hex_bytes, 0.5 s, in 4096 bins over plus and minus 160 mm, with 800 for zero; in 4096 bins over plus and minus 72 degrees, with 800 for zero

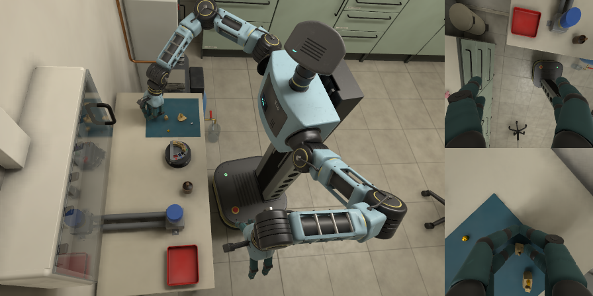R -190 1105 725, -19 95 -24, -80 0 61, 0, tips 19 -6 131, 19 7 131, -19 14 131, -19 -13 131. L 169 794 125, 0 100 0, -24 0 97, 112, tips 19 66 131, 19 -66 131, -19 -66 131, -19 66 131. Base. Camera 1133, 10 88 46, 99 -12 0

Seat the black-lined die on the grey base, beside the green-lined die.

8EC700620800800800FFB8007F47FF800800800800800800800800800800800800800800800000800800800800800800800800800800800800800800800
